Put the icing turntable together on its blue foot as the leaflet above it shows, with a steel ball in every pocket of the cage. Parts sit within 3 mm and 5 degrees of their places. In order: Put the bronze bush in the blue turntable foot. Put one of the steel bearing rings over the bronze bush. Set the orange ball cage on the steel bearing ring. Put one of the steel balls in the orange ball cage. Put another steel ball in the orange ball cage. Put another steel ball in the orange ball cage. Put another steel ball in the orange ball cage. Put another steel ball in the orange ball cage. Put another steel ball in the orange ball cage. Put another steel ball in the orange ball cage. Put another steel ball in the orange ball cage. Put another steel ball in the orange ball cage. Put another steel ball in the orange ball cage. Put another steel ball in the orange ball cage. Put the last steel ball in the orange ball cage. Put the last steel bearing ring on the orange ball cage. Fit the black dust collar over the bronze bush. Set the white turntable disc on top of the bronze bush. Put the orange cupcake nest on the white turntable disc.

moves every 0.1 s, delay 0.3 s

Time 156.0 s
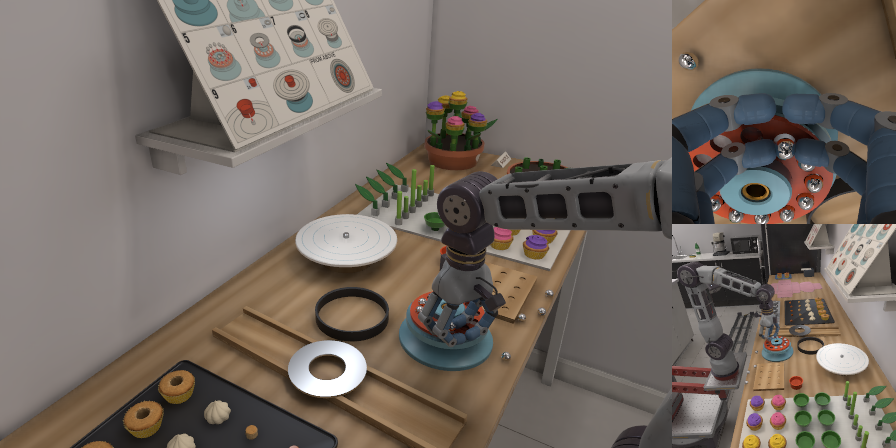C528 R547649425500600500410500456007t519486629i518509628m482515630r482486630e612564360

R544505494500494500500r500499500
R549519493500492500500
R544529494500492500500
R530532496500494499500
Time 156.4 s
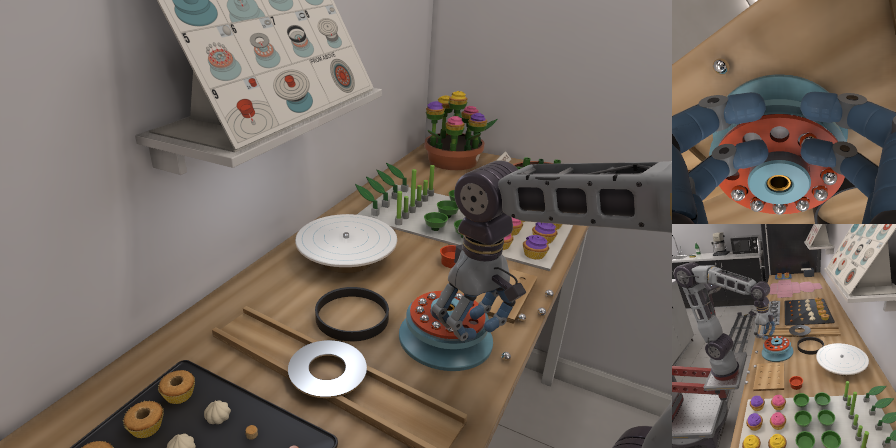C528 R556645425500600500412500452022t519481631i518519630m482520630r482480630e615565355

R515528498500496499500
R505517500
R502506500
hold
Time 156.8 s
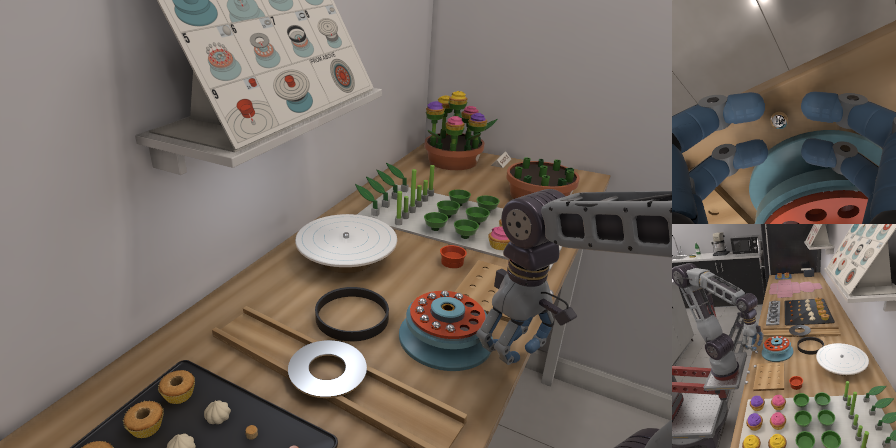C528 R572657423499600500418499443022t519481631i518519630m482520630r482480630e618567345

hold
R499507500t500502500i500498500m500499500r500502500
R499513500t500505500i500495500m500495500r500505500
R500512500
R500506500t500504500i500495500m500495500r500505500
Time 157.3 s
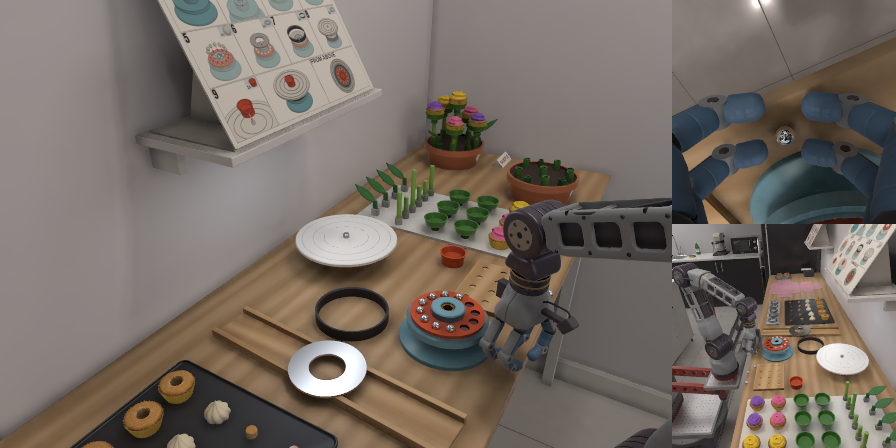C528 R572660423500600500418500443022t519481631i518519630m482520630r482480630e617567345

Rt500503500i500495500m500495500r500505500
Rm500495500r500505500
Rt500503500i500497500m500501500r500499500
Rt500499499i500499499m500498499r500502499
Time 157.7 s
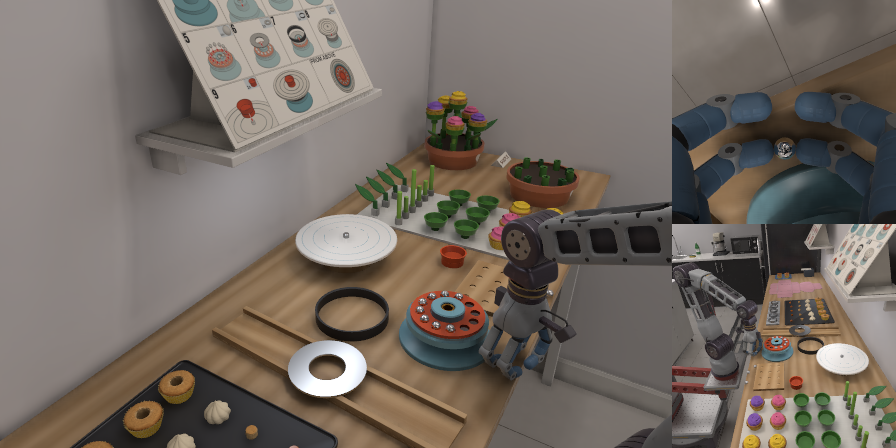C528 R572664423500600500418500443013t519486631i518514631m482515630r482485630e616566347

R500493500500499500500t500501498i500496498m500495497r500505497
R499483500500496500500t500502498i500495497m500492496r500508496
R494472502500491500500i500495497
R488466504500487500500i500497498
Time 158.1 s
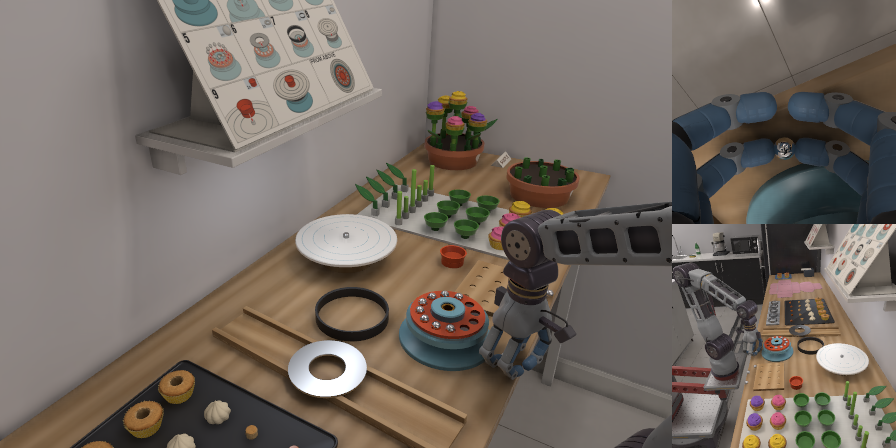C528 R572664423500600500418500443007t519488630i518511630m482515631r482485631e616566347

R478467507500484500500
R470475510500483500500
R467486511500485500500
R471495509500488500500
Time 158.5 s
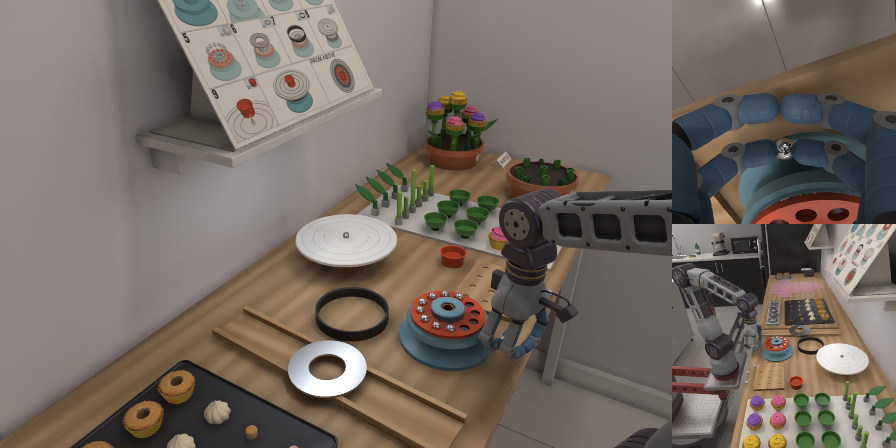C528 R570653424500600500426500433000t519490629i518506627m482514630r482487630e618567346

R482504506500493500500
R493509503
R498507500
R500503499500500501500
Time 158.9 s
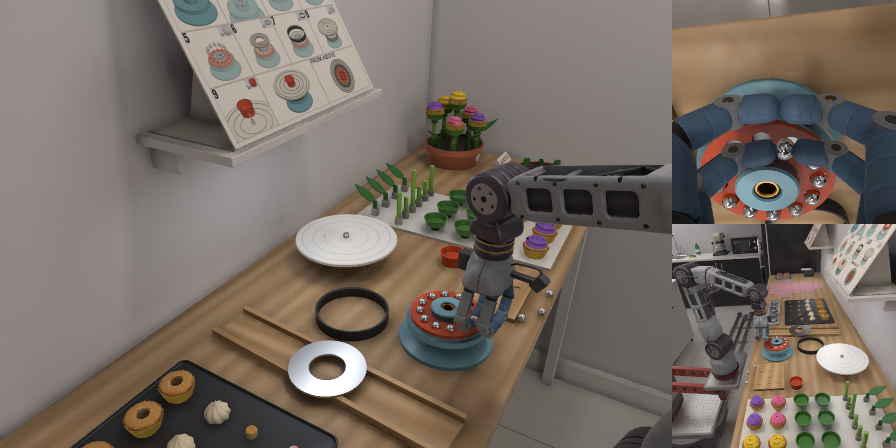C528 R557646427501600500442501419000t519490629i518506627m482514630r482487630e615565355

hold
hold
hold
R500500501
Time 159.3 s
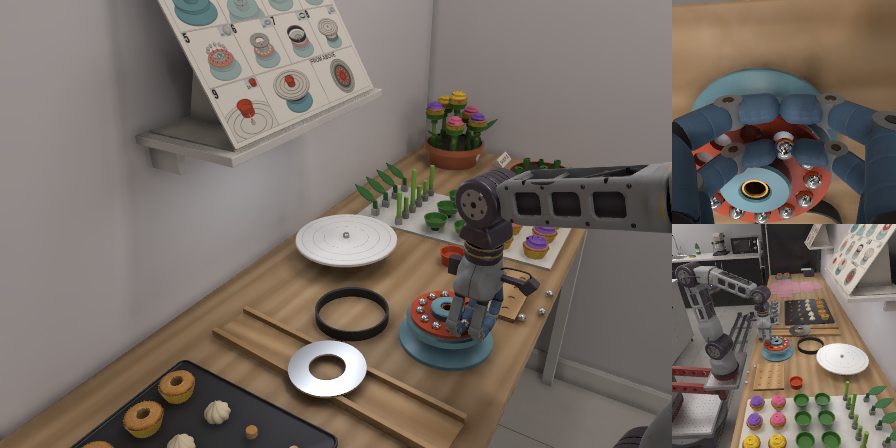C528 R555649428500600500444500417000t519490629i518506627m482514630r482487630e613564357

R500501501t500497500i500503501m500496498r500504498
Rt500493502i500509503m500502500r500498500
R501499501t500491502i500513503m500505500r500495500
R504490503m500506500r500494500
R511483508i500507501
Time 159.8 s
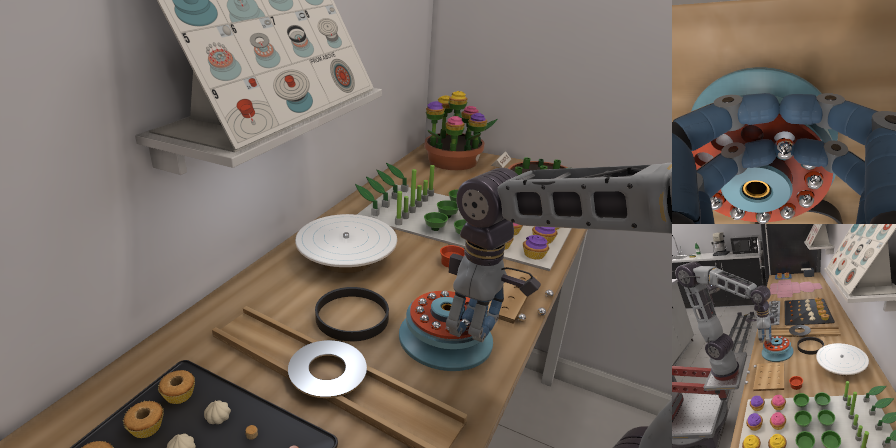C528 R555649428500600500444500417000t519490629i518506627m482514630r482486630e613564357

R525489518m500502500
R538500528500499500500r500499500
R544508532
R545511533
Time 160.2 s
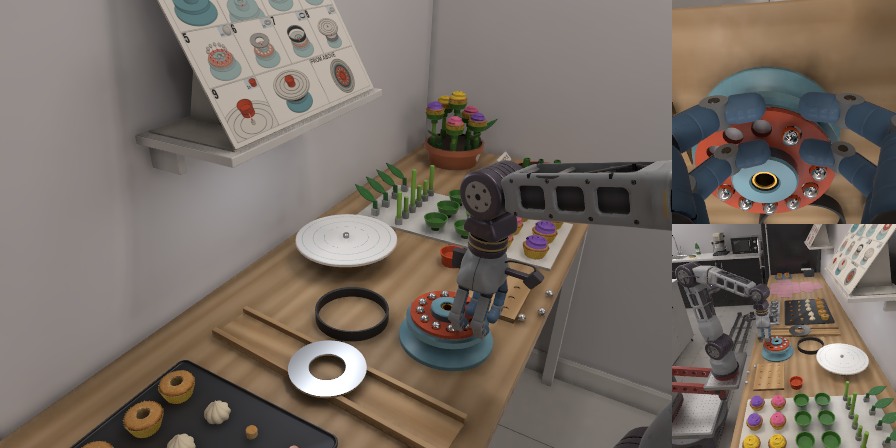C528 R557645430500600500444500417021t519481630i518518630m482519630r482481630e613565356

R545513533500499499500
R545514533
R545515533501499499500
R545515533
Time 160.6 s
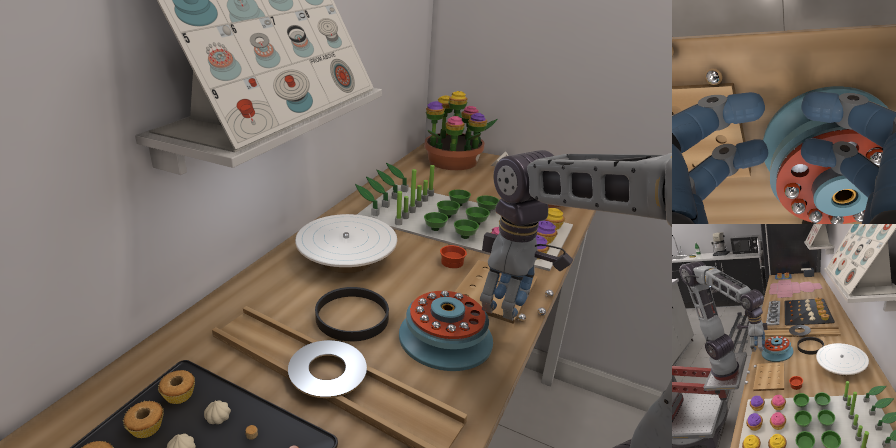C528 R574647443499600500444499417023t519481631i518519630m482520630r482480631e608564357

R545515533
R543515531
R535514526501499499500
R525513519
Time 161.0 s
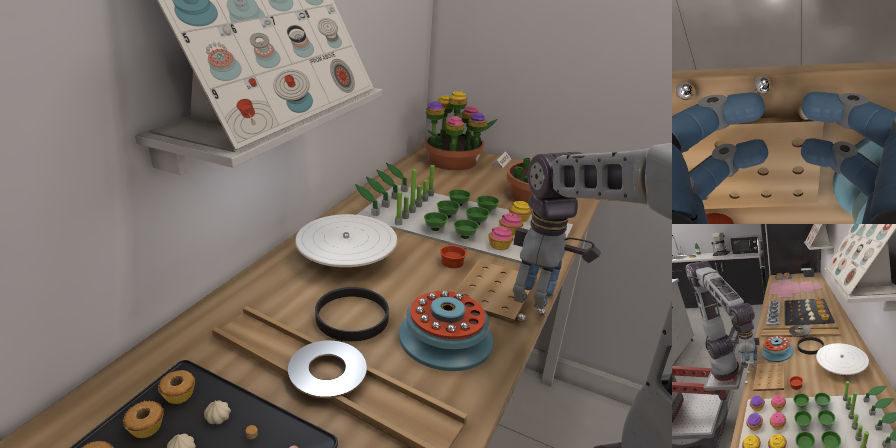C528 R593653458499600500446499416023t519481631i518519630m482520630r482480631e604563368

R514508510
hold
hold
R499500500500500500500
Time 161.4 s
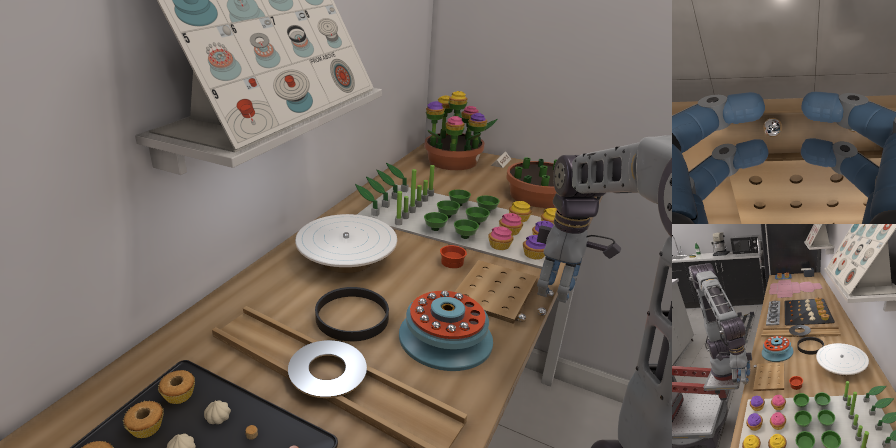C528 R607659469500600500446500416023t519481631i518519630m482520630r482480631e604564380

R500502500t500502500i500498500m500499500r500502500
R500507500t500505500i500495500m500495500r500505500
R500513500
R499512500t500504500i500495500m500495500r500505500
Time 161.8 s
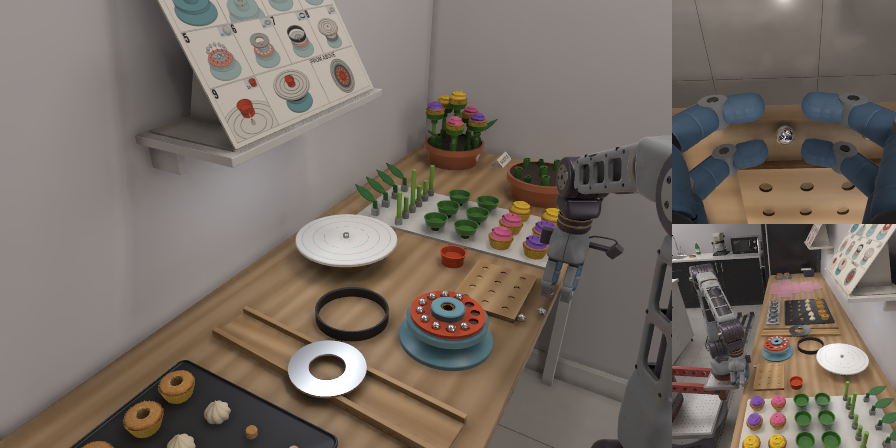C528 R609660470500600500447500416023t519481631i518519630m482520630r482480631e604564381

R500507500t500503500i500495500m500495500r500505500
Ri500495500m500495500r500505500
Rt500503500m500501500r500499500
Rt500499499i500499499m500498499r500502499
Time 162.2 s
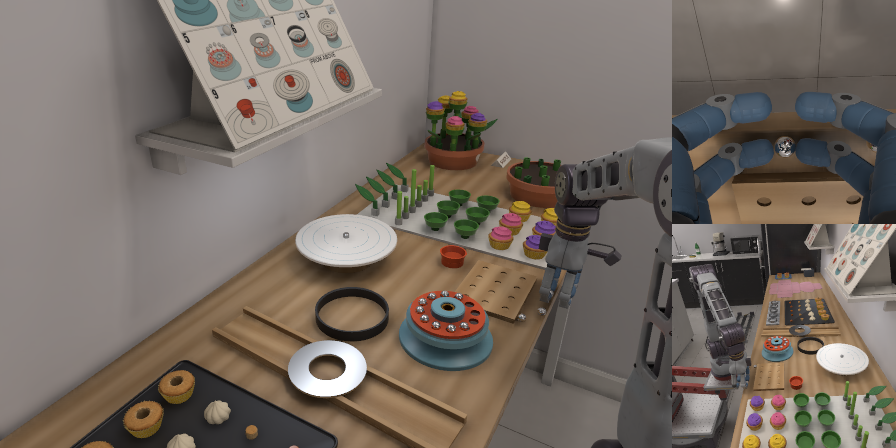C528 R608664470500600500447500416013t519485631i518515630m482515630r482485631e604564383

R499500499t500500498i500497498m500495497r500505497
R494495496500499500500t500502498i500495497m500492496r500508496
R487488491500497500500
R475484482500493500500
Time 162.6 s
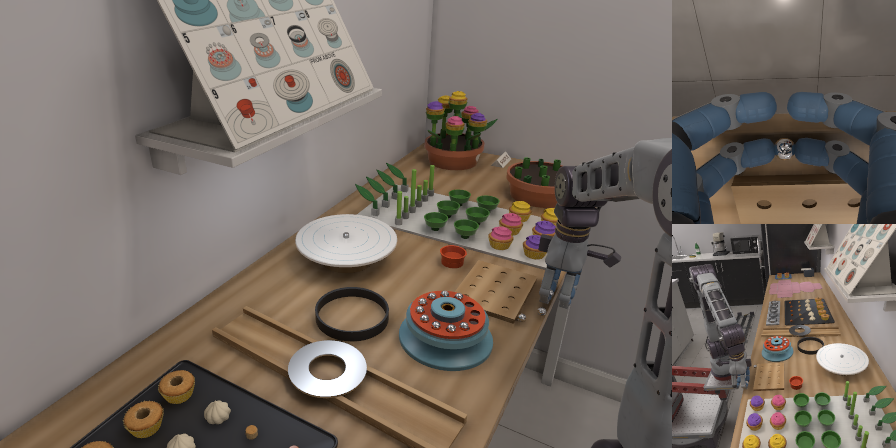C528 R609664470500600500447500416006t519488630i518510630m482515631r482485631e604564383

R464483475500489500500m500493497
R458483471500487500500
R456484470500486500500
R456484470499486501500
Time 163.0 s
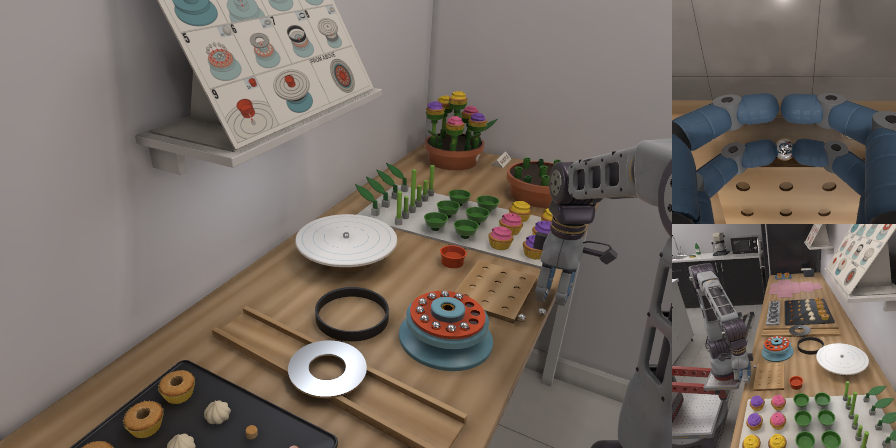C528 R603660466500600500451500413000t519490629i518506628m482514630r482486630e604564377

R456484470499487501500
R456485470499487501500
R457486470500487500500
R459489472500488500500
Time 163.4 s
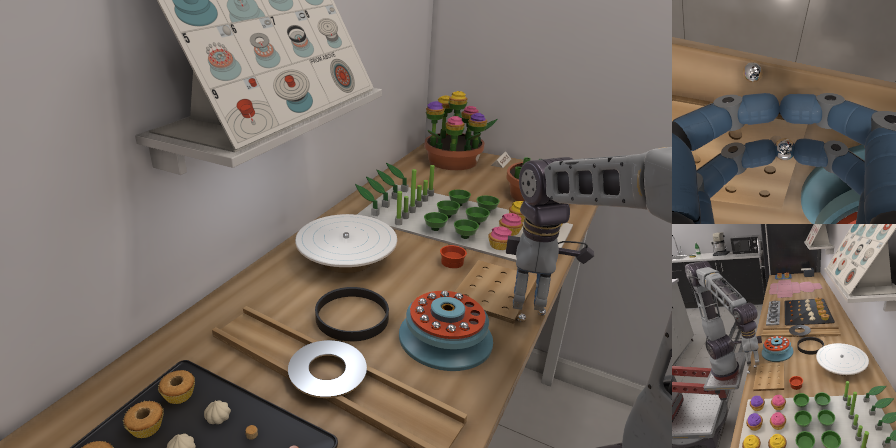C528 R585653452500600500469501405000t519490628i518506628m482514630r482486630e605563364

R464493475499489501500
R476501484499493501500
R489507492
R496507498
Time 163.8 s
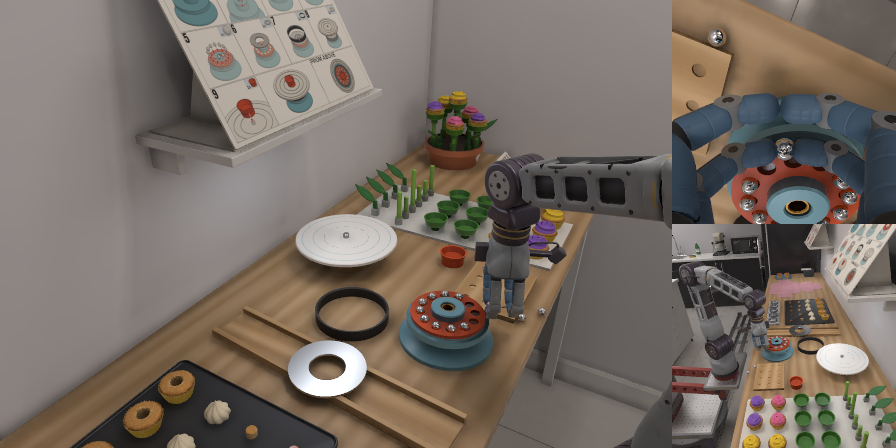C528 R567647439501600501487501401000t519490628i518506628m482514630r482486630e610564357

hold
hold
hold
R500500499t500499500i500501500m500494497r500506497
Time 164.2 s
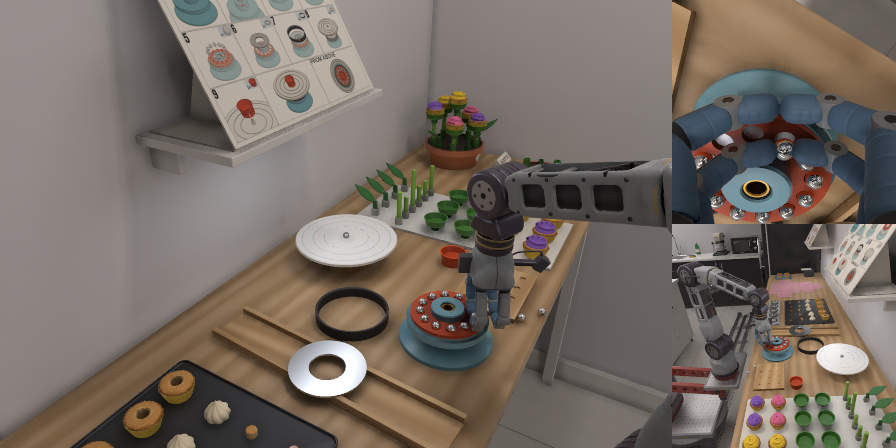C528 R561649434501600500494500400000t519490628i518506628m482514630r482486630e611564357

R500501499t500495501i500506502m500499499r500501499
Rt500492502i500512503m500504500r500496500
R501499500t500492502i500513503m500506500r500494500
R504493502m500506500r500494500
R509489505500501500500m500504500r500497500
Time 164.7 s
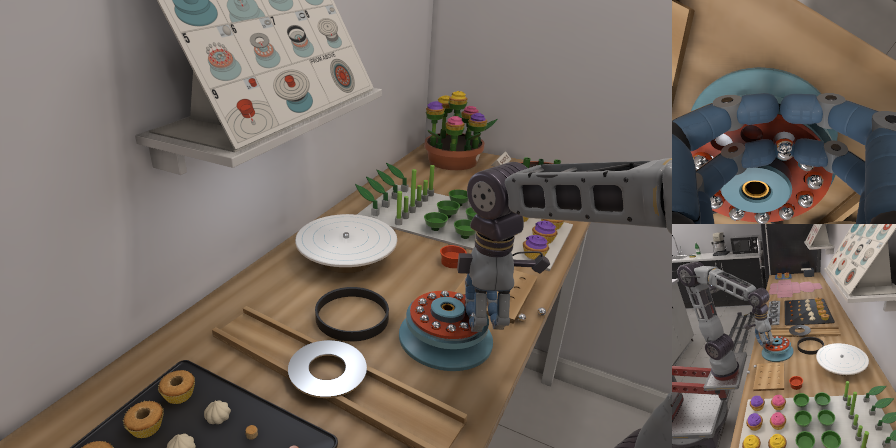C528 R560649434500600500493500400002t519489629i518507628m482514630r482486630e611564357

R522495511500503500500m500501500
R534505517500506500500
R540511521500507500500
R541513521500507500500
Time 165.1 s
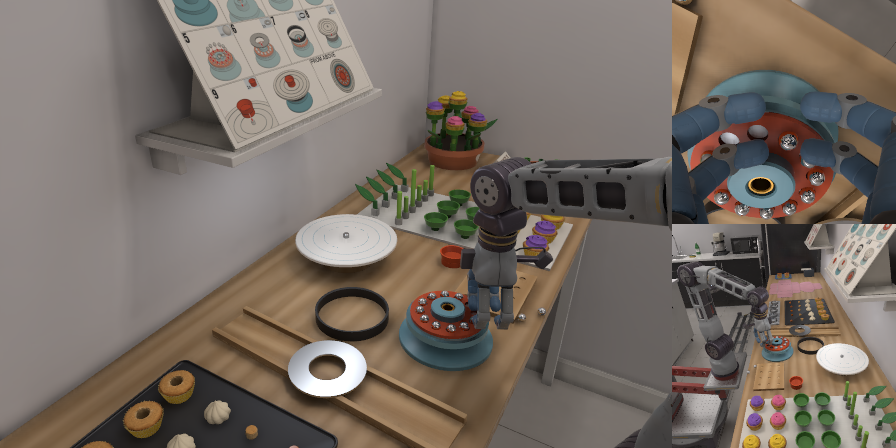C528 R562646435500600500493500400022t519481631i518519631m482520630r482480630e611564356

R541514521500507500500
R541515521500508499500
R540516521500507499500
R538516519501507499500
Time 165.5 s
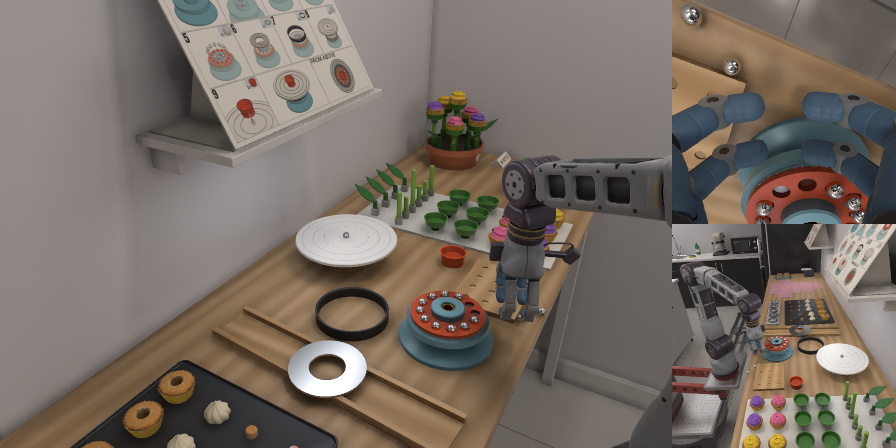C528 R578650444499600500484500401023t519481631i518520631m482520630r482480630e607564357

R530514515501505499500
R521512510500503499500
R511507506500502499500
R503503502
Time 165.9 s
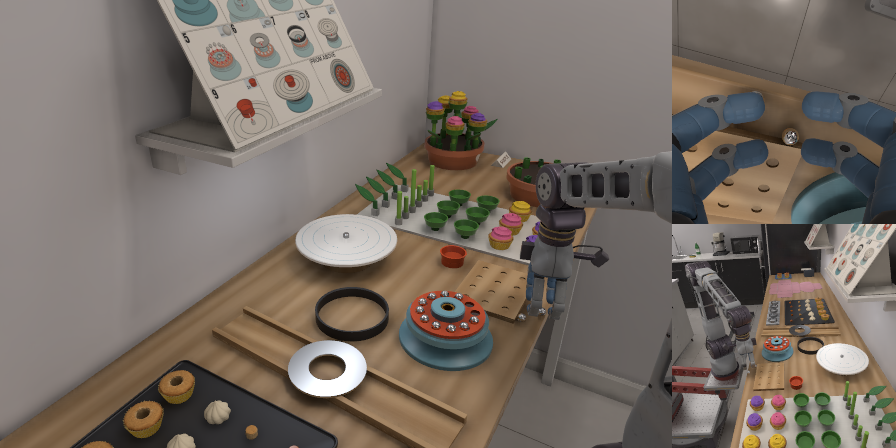C528 R595657453499600500473499404023t519481631i518520631m482520630r482480630e604563364

hold
hold
R500507500t500502500i500498500m500499500r500501500
R500513500t500506500i500495500m500495500r500505500
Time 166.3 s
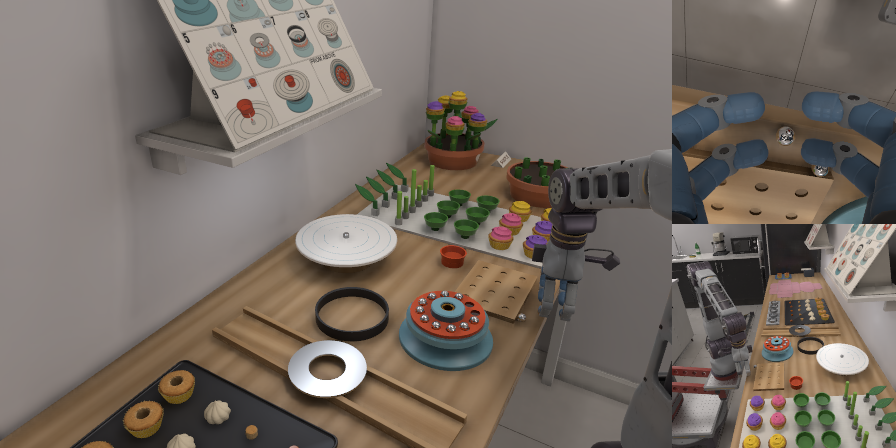C528 R600660456500600500470500405023t519481631i518520631m482520630r482480630e604563368

R499512499i500495500
R499506500i500495500m500495500r500505500
Rt500503500i500495500m500495500r500505500
Ri500495500m500498500r500505500
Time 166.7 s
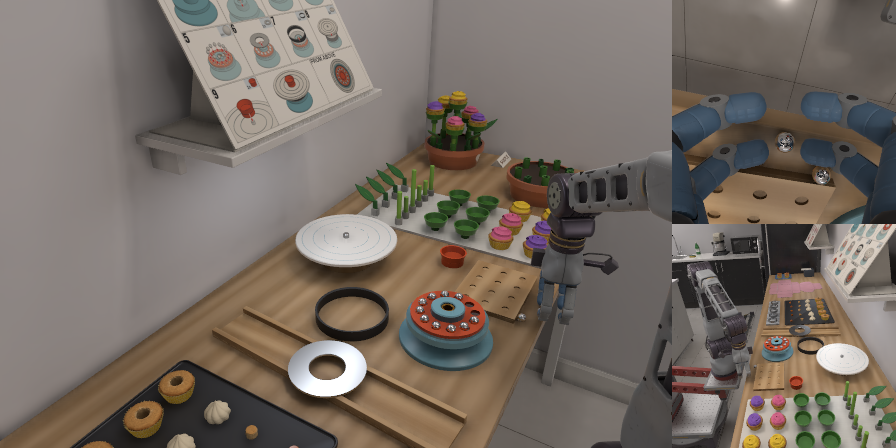C528 R600663456500600500470500405019t519483631i518518631m482519630r482481630e604563369

Rt500503500m500501500r500499500
R500499500t500499499i500499499m500498499r500502499
R497493499500499500500t500500498i500497497m500494497r500505497
R491486498500498500500t500501497i500495496m500492496r500508496
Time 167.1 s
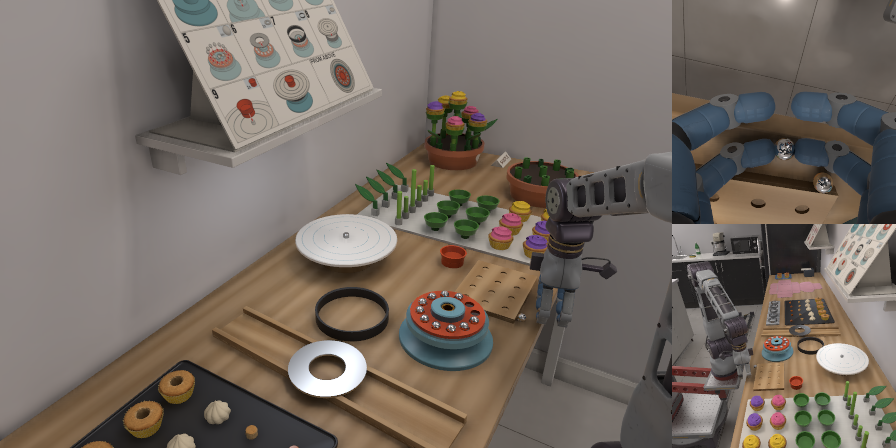C528 R600664456500600500470500405009t519488631i518512631m482514631r482486631e604563370

R478481495500496500500t500502498
R465478493500494500500t500502500i500496499m500492497r500508497
R457478491500492500500i500498500
R455480490500492500500
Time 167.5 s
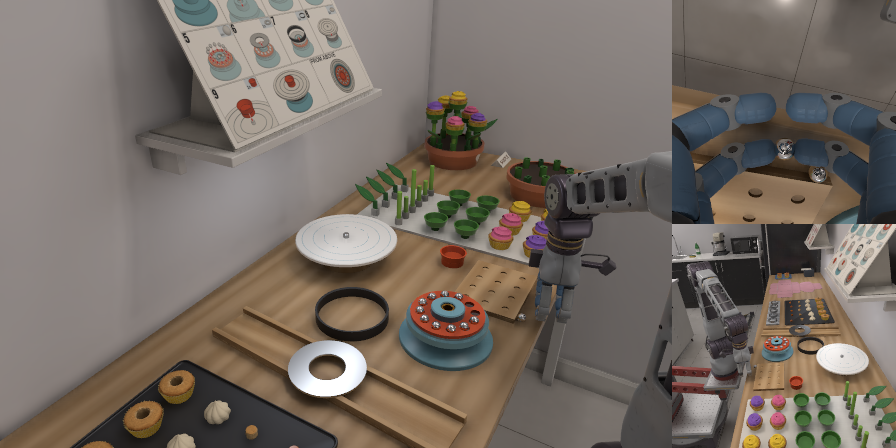C528 R598661456500600500471500404004t519488629i518509628m482514630r482486630e604563368

R454482490500492501500
R455483490500492501500t500501499
R458487491499493501500
R465492492499494501500
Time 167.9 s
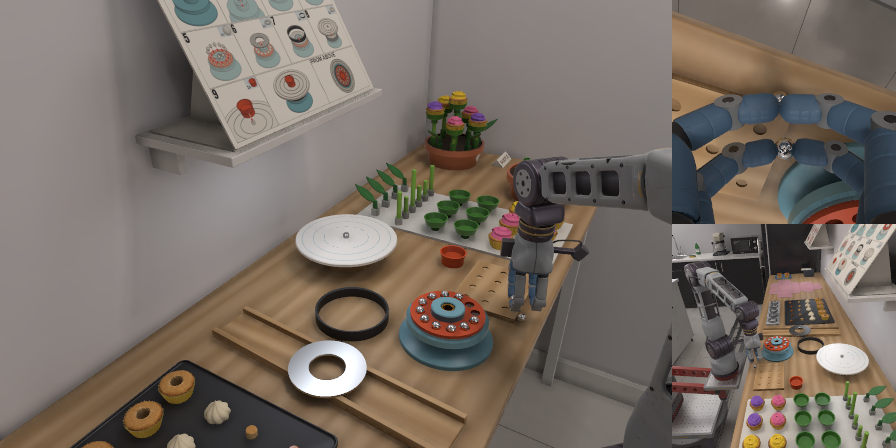C528 R582652451501600500481501402000t519490629i518505627m482514630r482487631e605564363

R478501495
R490507498
R497507500
hold
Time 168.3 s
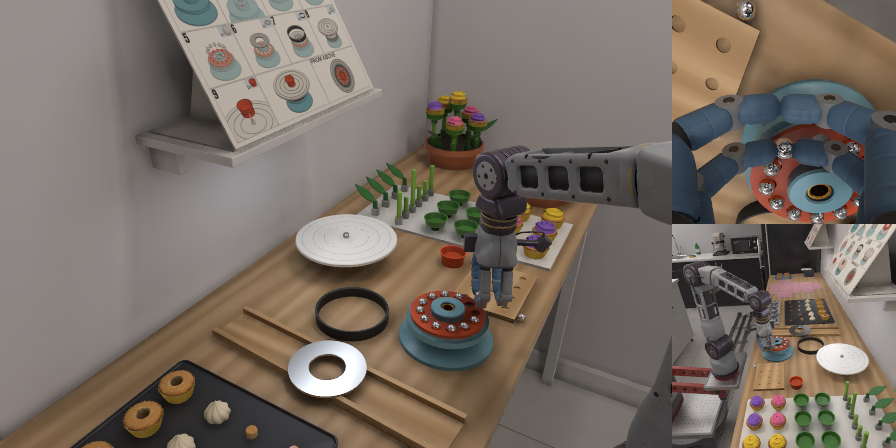C528 R564647447500600500492500400000t519491628i518505627m482514631r482487631e606563364

hold
R501501500
R501502501t500498501i500503501m500496498r500504497
Rt500493502i500509502m500502499r500498499
R502499500t500491502i500513503m500505500r500494500
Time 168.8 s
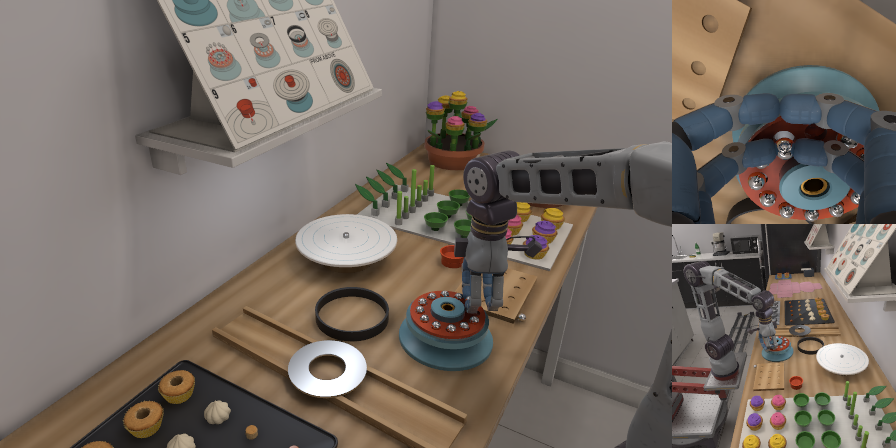C528 R561649446500600500492500400000t519491628i518505627m482514631r482487631e605563365

R506494500500501500500t500492501i500512502m500506500r500494500
R512489501500504500500r500495500
R525492503500510500500r500498500
R536498504500515499500
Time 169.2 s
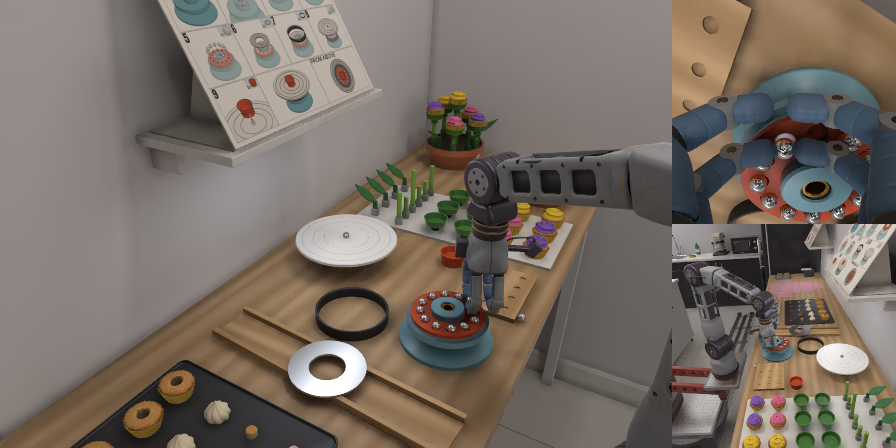C528 R562649447500600500493500400011t519485630i518512629m482515630r482485630e605563365

R541504505500518499500
R540508505500518500500
R534517504500518500500m500499500
R527526503500517499500
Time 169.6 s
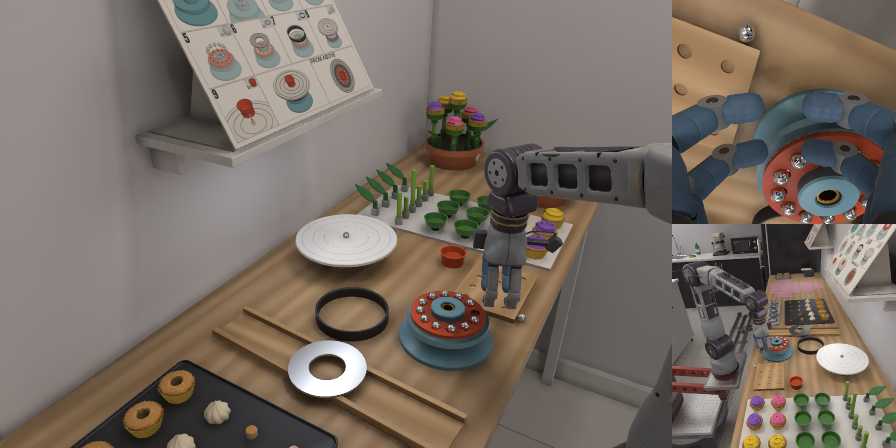C528 R572646448500600500479500402023t519480630i518520630m482520631r482480631e606564362

R517528502500514499500
R508524500500509499500
R502515500500505499500
hold
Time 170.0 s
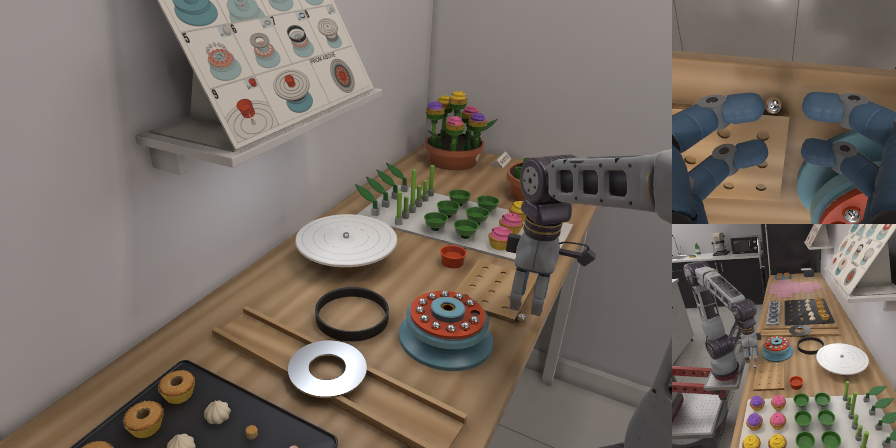C528 R586653450499600500454499411023t519480630i518520630m482520631r482480631e605564362

R499500500501500500500
hold
hold
R500507500t500501500i500499500m500498500r500502500
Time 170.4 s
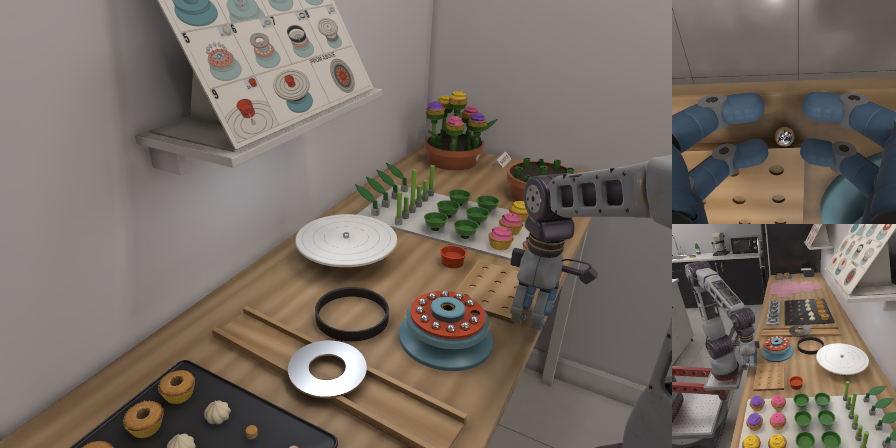C528 R589660451500600500446500416023t519480630i518520630m482519631r482480631e605563364

R500513500t500505500i500495500m500495500r500505500
R500512500
R500506500i500495500m500495500r500505500
R500502500t499503501i500495500m500495500r500505500
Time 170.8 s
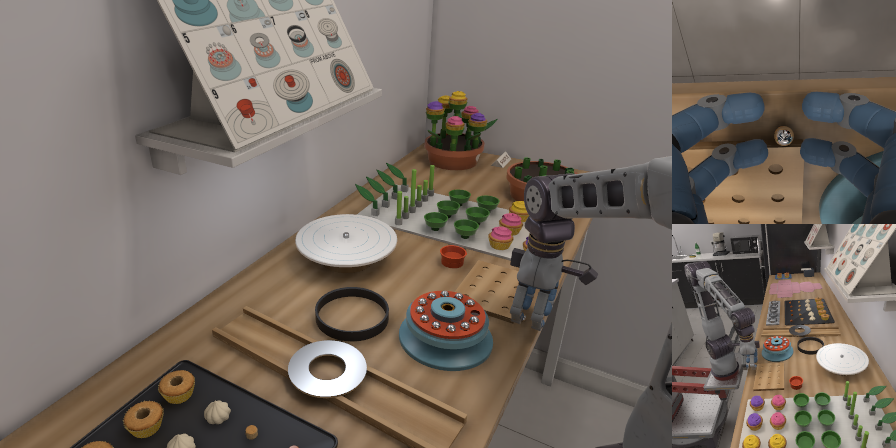C528 R588661450500600500446500416023t519481630i518520630m482519631r482480631e605563364

Ri500495500m500499500r500500501
Rt500503500m500501500r500499500
R500499500t500501500i500499500m500499499r500501499
R498492499500501500500t500500499i500498499m500495498r500505498
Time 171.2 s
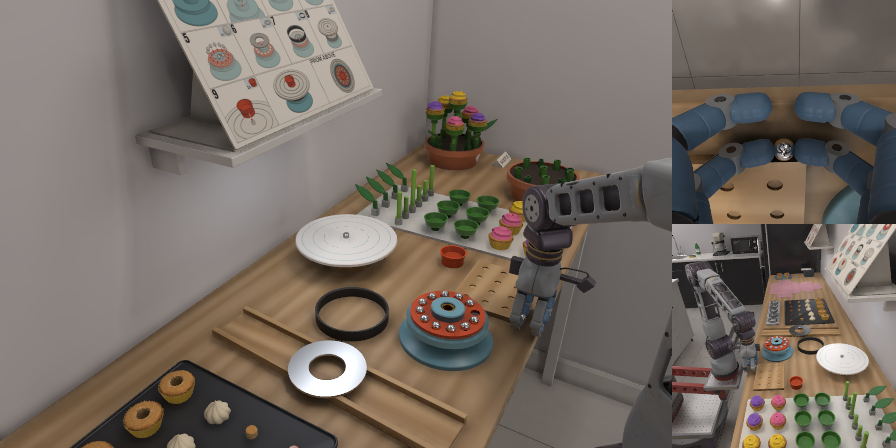C528 R588664450500600500446500416013t519485630i518514630m482514631r482485631e604563365

R494482497500502500500t500502498i500495497m500492496r500509496
R482474492500505500500m500492496
R469471486499508500500
R461473482499510500500
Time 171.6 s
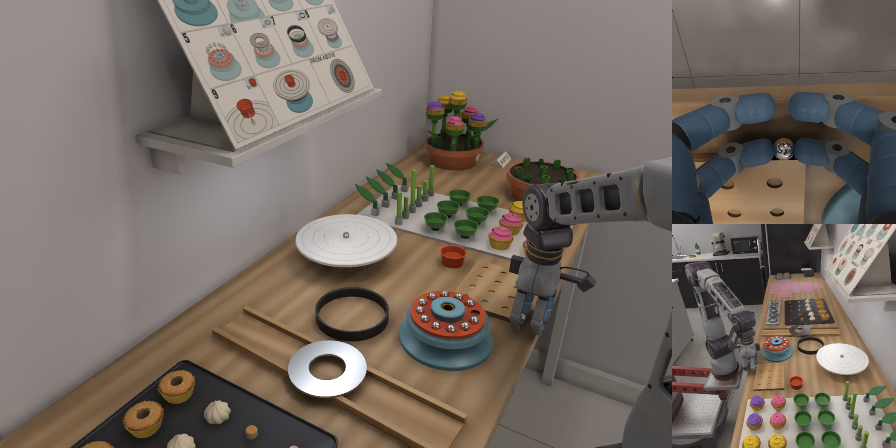C528 R588663450500600500446500416007t518488631i518511630m482514631r482485631e604563364

R458477481500510500500
R459482482500509500500
R464488484499507501500
R477499490499505501500
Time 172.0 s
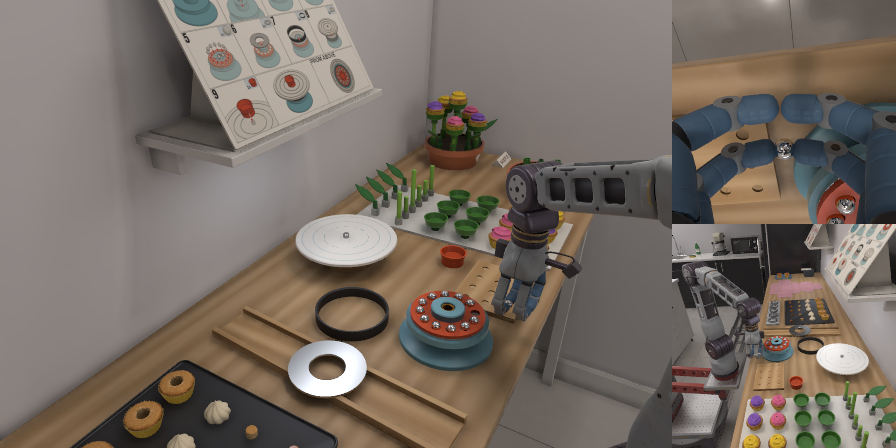C528 R577651445500600500437500422001t518490629i518506628m482513630r482486631e607564358

R490507496
R497507499
hold
hold
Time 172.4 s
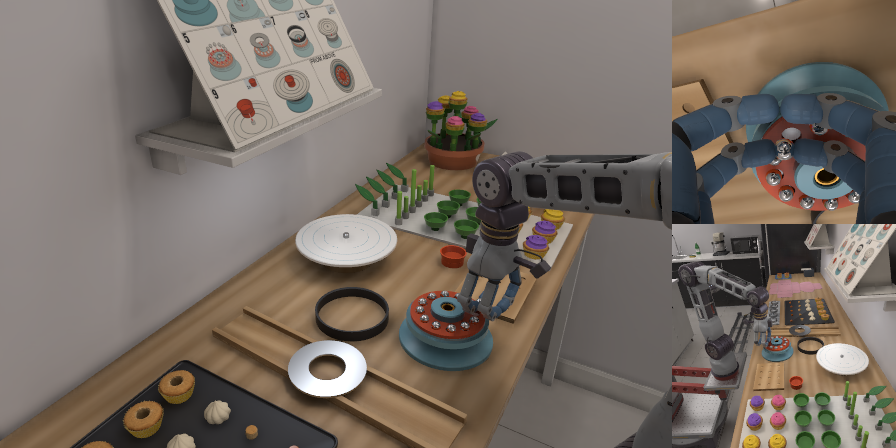C528 R562646438500600500429500429000t518490629i518506628m482513630r482486631e610564358

hold
R500501500t500499500i500501500m500494497r500506497
Rt500496501i500506502m500499499r500501499
R500501500t500492502i500511503m500504500r500496500
R499499500t500492502i500512503m500506500r500495500
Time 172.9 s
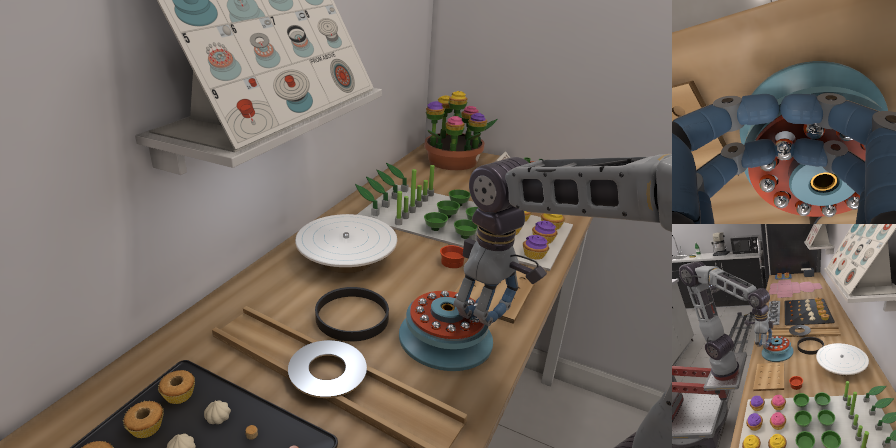C528 R562648437500600500429500429000t518490629i518506628m482513630r482486631e610564359

R495493499m500506500r500495500
R489486497m500504500
R474488493m500501500
R459494490500501500500
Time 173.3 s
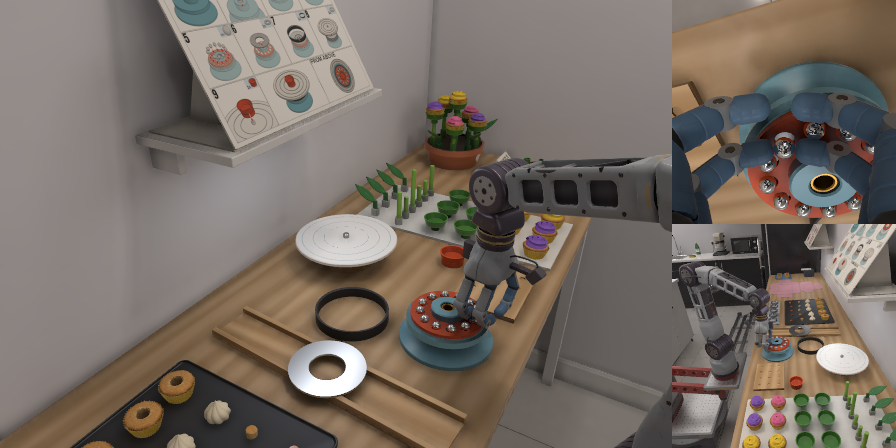C528 R562648437500600500429500429016t518483630i518515630m482516630r482483631e610564359

R452499489
R451501489
R450502488500501500500
R450503488
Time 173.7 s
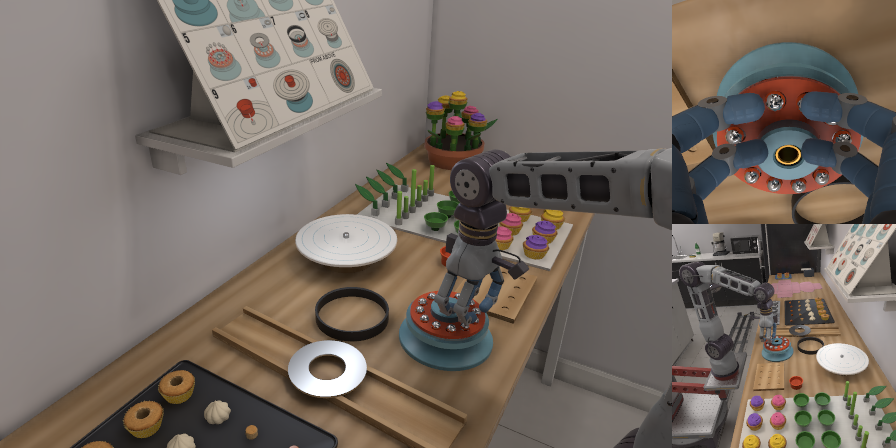C528 R551644434500600500429500430023t518480631i518519631m482520630r482480631e609564362

R451503489
R451503489
R450503488500501501500
R451504488
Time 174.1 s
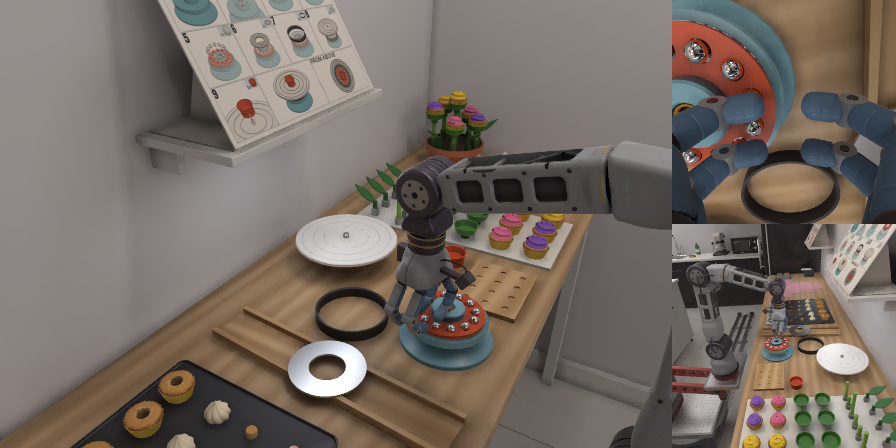C528 R530645429501600501428501431023t518480631i518519631m482519630r482480631e602563370

R452505489499501501500
R454506490
R464509492500501501500
R476511494
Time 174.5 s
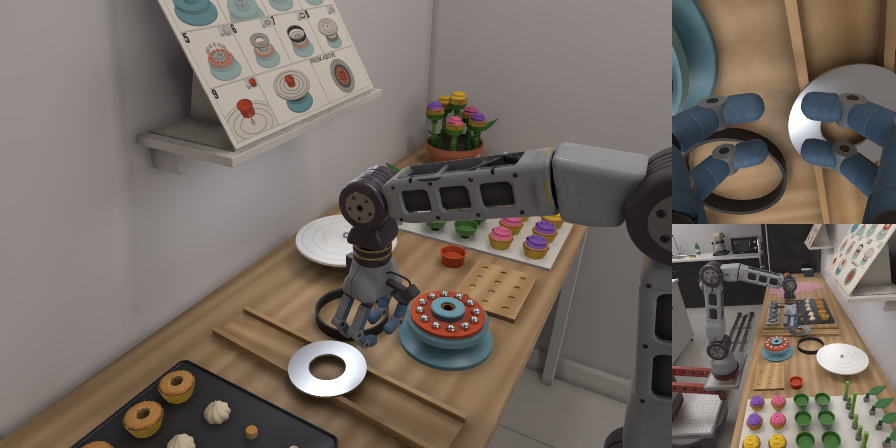C528 R509646423501600501427501431023t518480631i518519631m482519630r482480631e589565376

R488507497
R496503499
hold
hold
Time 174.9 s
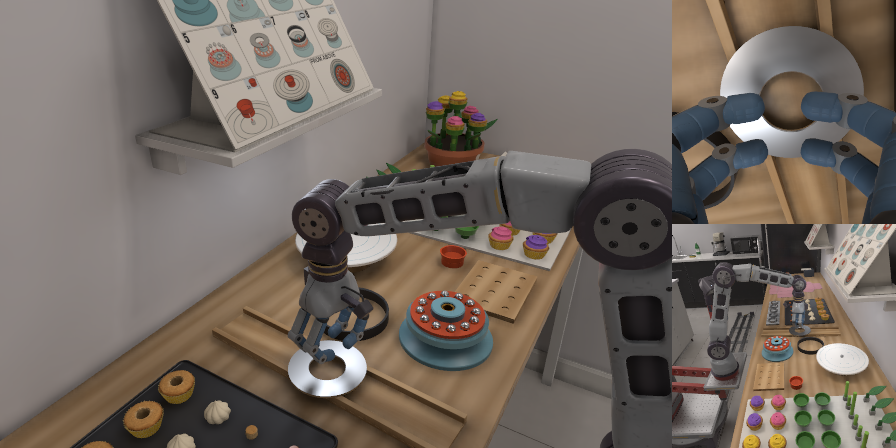C528 R493649419500600500426501432023t518480631i518519631m482519630r482480631e577567380

Ri500501500
Rt500490506i500511507m500510507r500490507
Rt500463512i500538514m500537514r500463514
Rt500440506i500566506m500566506r500434506
Rt500432490i500569492m500570492r500431492
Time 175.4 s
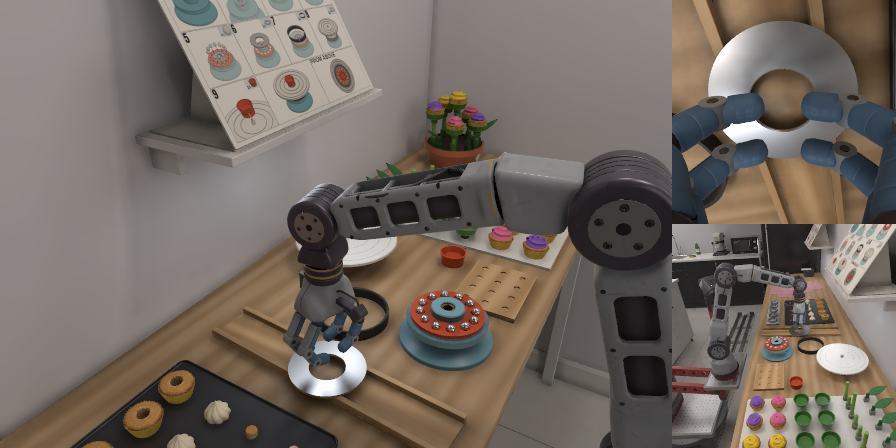C528 R492650418500600500426500432023t518480631i518520631m482520631r482480631e577568380

Rt500453485m500547486
Ri500524487m500524487r500476487
Rt500493494i500509493r500491493
Rt500498498
